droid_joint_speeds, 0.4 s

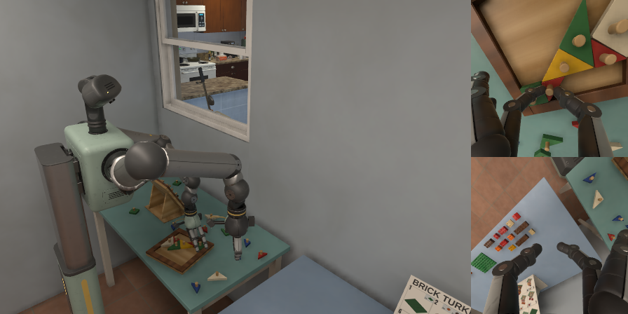R joints 24 124 -36 123 -66 21 50, 299 -542 344, 0 -1 -100, 50 87 -1, 24, tips 0 -21 145, 23 103 129, 0 20 147, -23 103 129. L joints 71 4 -108 90 -65 -18 79, 397 -60 43, -1 -8 -100, 7 99 -8, 9, tips 0 15 145, 23 -95 135, 0 -12 147, -23 -94 135. Torso joints 817. Base. Camera -247 -1268 1091, 54 73 -41, 80 -59 1

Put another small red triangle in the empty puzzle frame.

[0.00, 0.00, 0.00, 0.00, 0.00, 0.00, 0.00, 0.81, 0.000, 0.000, 0.000, 0.000, 0.000, 0.000, 0.000, 0.000, 0.000, 0.000, 0.000, 0.000, 0.00, 0.00, 0.00, -0.01, 0.00, 0.00, 0.00, 0.89, 0.000, 0.012, 0.003, 0.000, 0.000, 0.000, 0.000, -0.016, 0.006, 0.000, 0.000, 0.000, 0.000, 0.000, 0.000, 0.000]
